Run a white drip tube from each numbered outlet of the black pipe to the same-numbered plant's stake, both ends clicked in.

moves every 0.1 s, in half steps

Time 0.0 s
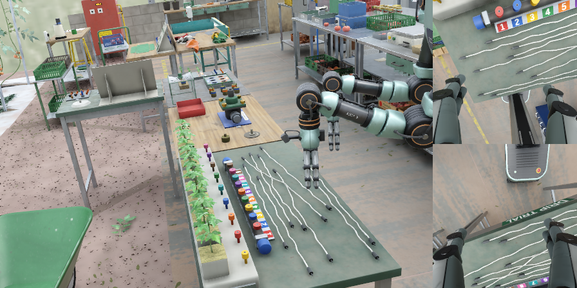C523 R595677639500600500483500401126t500425646i512574647m488574647e672631626 L553655537500600500517500599126t500575645i512426647m488426647e628623524

R502498500 L502498500
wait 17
R502498500500502502500t500501500i500499500m500499500 Lt500499500i500501500m500501500
R502498500499510504500t500509500i500491500m500491500 L504498499501504504500t500491500i500509500m500509500
R504496499498518507500t500512500i500488500m500488500 L504498499504508507500t500488500i500512500m500512500
R504494499496528509500t500511500i500489500m500489500 L508496498507512511500t500489500i500511500m500511500
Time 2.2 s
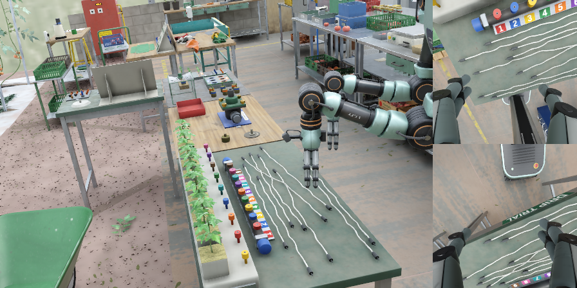C523 R595677639497600499474498403112t500435646i512564647m488564647e674631626 L553655538497600502521499598112t500565646i512436647m488436647e629623524

R504492499495534514500t500508499i500490499m500490499 L507494496505514513500t500492500i500511500m500511500
R501486498494540516500t500507500i500489500m500489500 L511496493506518515500t500493500i500511500m500511500
R501482496491542515500t500506500i500489500m500489500 L513494495506520515500t500494500i500511500m500511500
R501478496489544515500t500506500i500488500m500488500 L517492492506522517500t500494500i500511500m500511500
R501476496487542515500t500507500i500489497m500489497 L517490494506520517500t500494500i500511497m500511497
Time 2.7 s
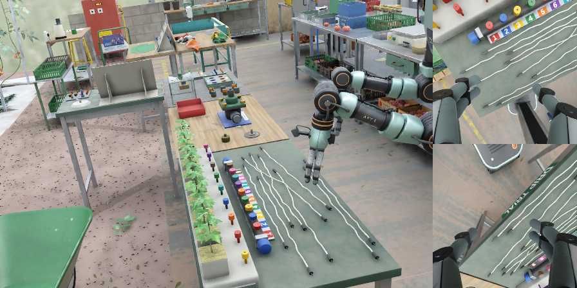C523 R594673638482598496441486420086t500445646i512548647m488548647e681631629 L556654536484598509538498593087t500555646i512451647m488451647e637627521

R501472494485542514500t500508499i500489492m500489492 L518490491506520517500t500493500i500511493m500511493
R499468494484542512500t500508500i500488486m500488486 L520490491506522517500t500492499i500512487m500512487
R498468492482542511500t500509497i500488487m500488487 L522490490506524515500t500491497i500512486m500512486
R498466492480540511500t500509494i500489491m500489491 L522490490504524516500t500491494i500511490m500511490
R499466494480540509500t500509490i500489496m500489496 L524488488504522517500t500491491i500511495m500511495
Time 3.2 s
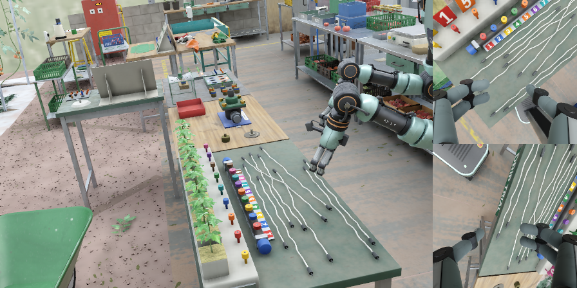C523 R593665637469594490419468451054t500458642i512529631m488529631e687630634 L561651534472594518556501583055t500543642i512470631m488470631e647630513

R499464494478538510500t500511487i500491499m500491499 L524488488506522517500t500489488i500510499m500510499
R499466494477538508500t500511490i500495500m500495500 L524488490506522515500t500489489i500510500m500510500
R498466492477536506500t500509494i500495500m500495500 L522488490504522516500t500491493i500505500m500505500
R498466492474536504500t500507498i500495500m500495500 L522488488504524516500t500493497i500504500m500504500
R499468494472534505500t500505499 L520490489505524513500t500494499
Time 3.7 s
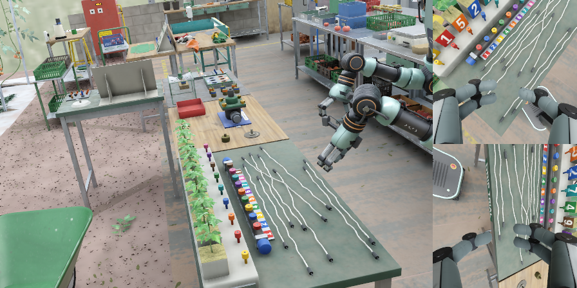C523 R592656635459589482411457489030t500473630i512520631m488520631e691628642 L566648532464589529572506569030t500528630i512481631m488481631e656631499

R499468494472534503500t500505500 L520490491505524513500t500495500
R499470494472532503500t500503500i500500499m500500499 L518490491505522513500
R499472496471532501500t500506498i500497498m500497498 L518490491505522513500t500494498i500503498m500503498
R499474496469532499500t500503500i500499500m500499500 L518490491506522515500t500496500i500501500m500501500
R499478496467530498500t500503499i500497500m500497500 L517492492507524513500t500496499i500503499m500503499
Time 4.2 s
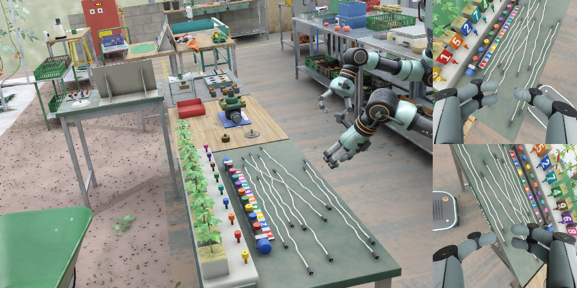C523 R591649633451583472414458528021t500479629i512517630m488517630e695624654 L571646530461582541584513553021t500521629i512483630m488483630e662626480

R499480496466530496500t500508497i500494498m500494498 L515494492507524513500t500492496i500507497m500507497
R501484498468528494500t500502500i500499500m500499500 L511494493507522511500t500499500i500501500m500501500
R502488500469526493500i500503501m500503501 L509496496507520511500t500500501i500497501m500497501
R502492500474522494500t500498502 L505496497506516509500
R500494500478518495500i500503501m500503501 L503498497506514507500
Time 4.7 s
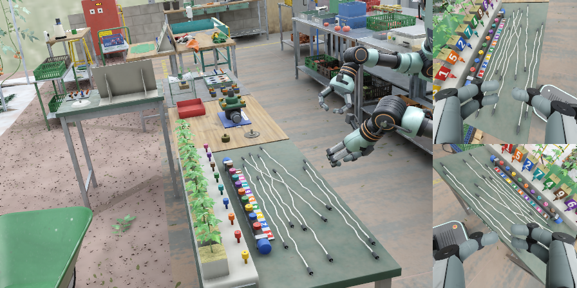C523 R590645633448576462422474557019t500481629i512517630m488517630e698617665 L572645529462576553590518538019t500519629i512483630m488483630e663617462

R502496500483512496500 L504498499505512505500
R502498500487508497500 L502498500503508503500t500500501
R502498500493506498500 L502498500
L502498500500502502500
hold
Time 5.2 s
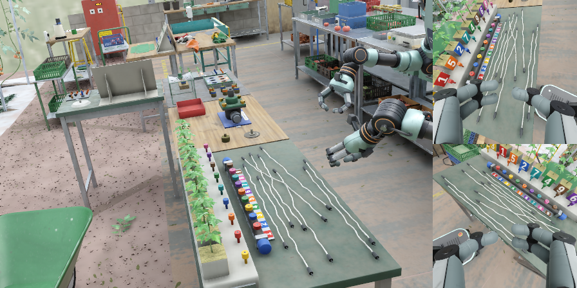C523 R590645633447575460425481563019t500481629i512518631m488518631e699615668 L572645529463574556592520534020t500519630i512482630m488482630e663615459

hold
hold
hold
R504498501 L504498501
R506498499
hold
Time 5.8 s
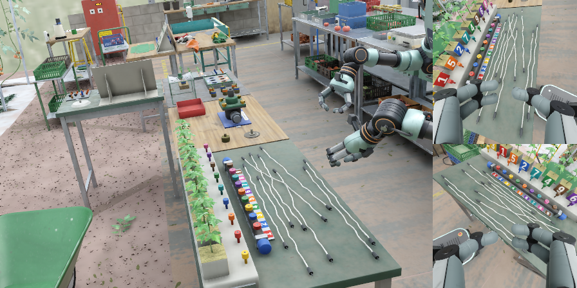C523 R591645633447575460425480563019t500481629i512518631m488518631e699615668 L573645529463574556592520534019t500519630i512482630m488482630e663615458

L504498499
hold
hold
R502500501 L502502500
R502510501e501510504 L502512500e500512498
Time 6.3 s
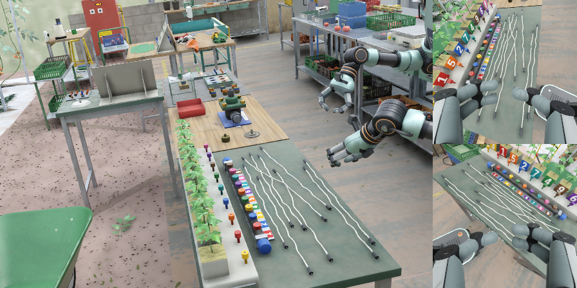C523 R591645633447575460425480563019t500481629i512518631m488518631e699615668 L573646529463574556592520534019t500519630i512482630m488482630e663615458

R502526500e501526504 L502524500e500528498
R502538500e500540500 L502538500e500540498
R502548500e501546496 L502548500e503546505
R502552500e502546493 L502552500e506548507
R502546500e501544496 L502546500e503544503
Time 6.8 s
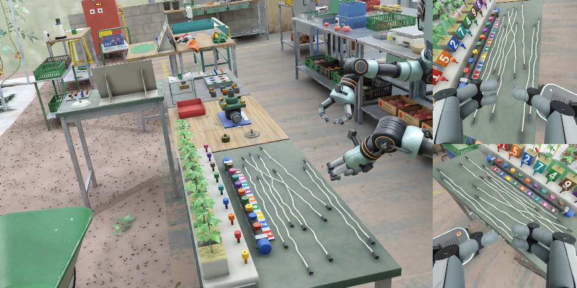C523 R591658633447574460425481563019t500481629i512518631m488518631e699625667 L573658529463574556592520534019t500519630i512482630m488482630e664625459

R502540500e500542500 L504540499e500542500
R502538500e500540502 L504538499e500542498
R502538500e500540502 L502538500e500542498
R502540500e500540502 L502540500e500542500
R502540500e500540500 L502540500e500542500
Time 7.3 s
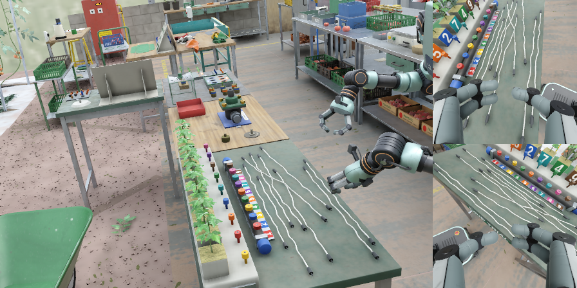C523 R591669633447574460425480563019t500481629i512518631m488518631e699637667 L573669529463574556592520534019t500519630i512482630m488482630e664636459

R502540500e500540502 L502540500e500542500
R502538500e500540502 L502538500e498540499
R502534500e499538504 L502534500e497540497
R502526500e499534511 L502526500e494536491
R502514500e499520511 L502514500e494520493
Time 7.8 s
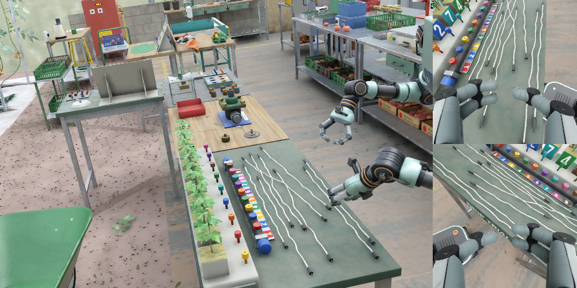C523 R591678633447575460425480563019t500481629i512518631m488518631e699647668 L573678529463574556592520534019t500519630i512482630m488482630e663647458

hold
hold
hold
hold
hold
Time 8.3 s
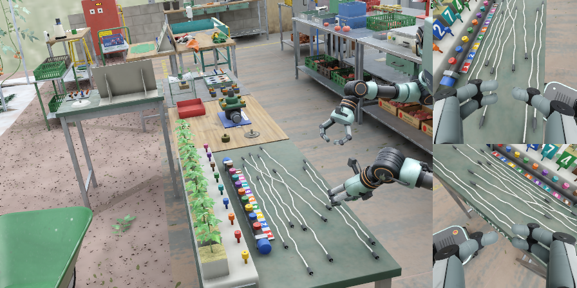C523 R591678633447575460425480563019t500481629i512518631m488518631e699648669 L573678529463574556592520534019t500519630i512482630m488482630e663647458

L502498501 B502495506
B507484520
B514470537
R500502508498500500500 B520458551
B525450560
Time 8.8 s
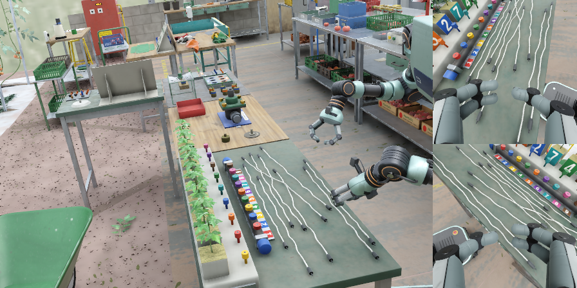C523 R579677635452574454418480554019t500481629i512518631m488518631e685648681 L574678529457574552587520545019t500519630i512482630m488482630e670648469

B526448564
B525449563
B522456556
B517467543
B510480527
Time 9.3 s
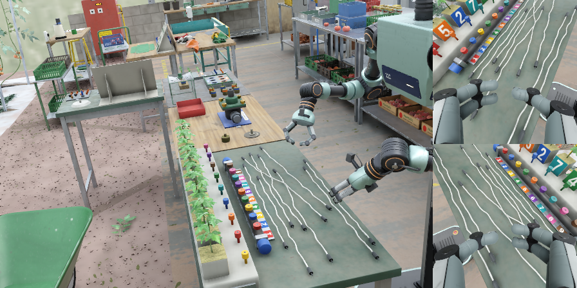C523 R557678638462574445409481536019t500481629i512518631m488518631e651648704 L573678533448574542577520561019t500519630i512482630m488482630e681647492

hold
hold
hold
hold
hold
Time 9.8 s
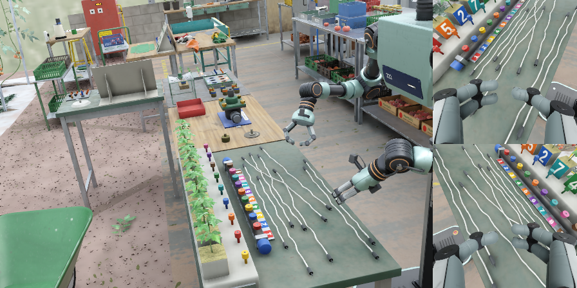C523 R558678636462574445409480535019t500481629i512518631m488518631e649648705 L574678532447574542576520561019t500519630i512482630m488482630e682647494

hold
hold
hold
hold
R500498498508496498500 L501498496493504496500
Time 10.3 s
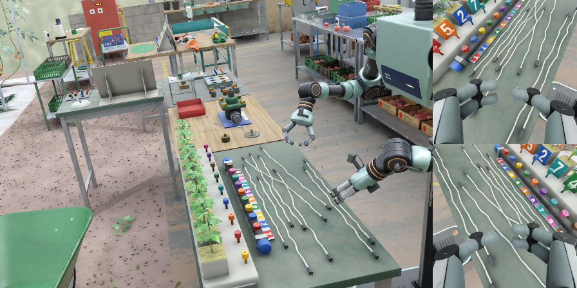C523 R558678637463575445408480535019t500481629i512518631m488518631e649648705 L574678532448574541577520561019t500519630i512482630m488482630e682648494

R492500500517492494500 L494500491485508489500
R475506500527488491500 L478506479479512482500
R458514498532484488500 L464514463474516478500
R435524493540482486500 L446524439467520473500
R416534492543480483500 L430534418464520472500
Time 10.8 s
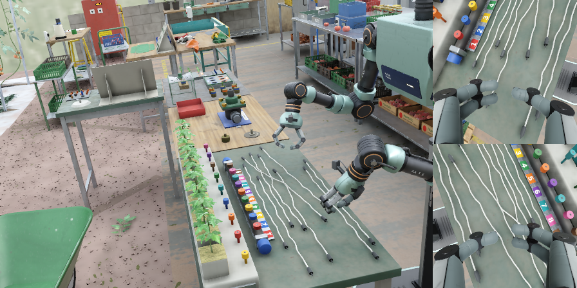C523 R549681637475588461404482520019t500481629i512518631m488518631e634660681 L567681524465589530586518547019t500519630i512482630m488482630e662656504

R409540490543480483500 L422540408464520472500
R409544491544480485500 L424546410464520472500
R419548495542480486500 L432548418465520474500
R427550495540482488500 L439548427465518476500
R439548496536484489500 L450546440468516477500
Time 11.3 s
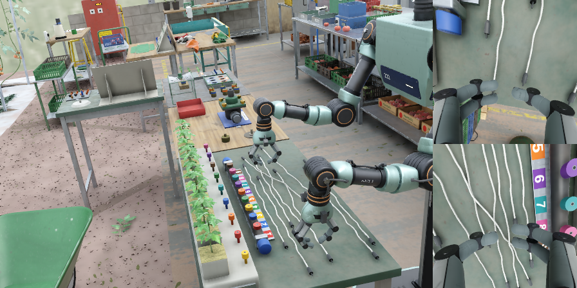C523 R524695635496600497400495495019t500481629i512518631m488518631e606654651 L546695500495600502597505525019t500519630i512482630m488482630e628652514

R456542498529486493500 L465544457473514482500
R474540502519490495500 L479542472483510490500
R486538503510496500500 L489536482491504496500
R497522503 L498520490
L503506497
